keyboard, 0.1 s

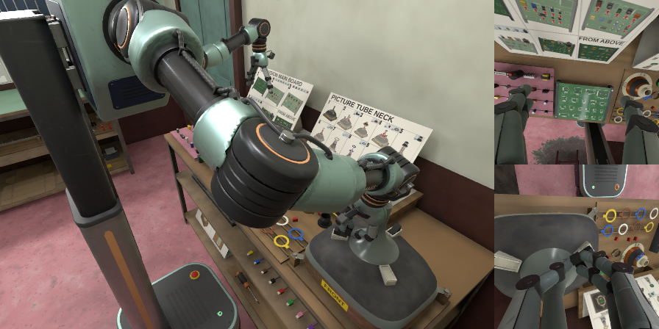R 233 538 497, -7 95 29, -55 -28 79, 6, tips 0 -14 145, 12 13 147, -12 6 146. L 38 421 1244, 0 100 0, 58 0 -81, 126, tips 0 75 145, 12 -74 147, -12 -74 147. Base. Camera 760, -2 56 83, 100 4 0

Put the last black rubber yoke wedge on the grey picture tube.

R> d9 s12 q9 x6
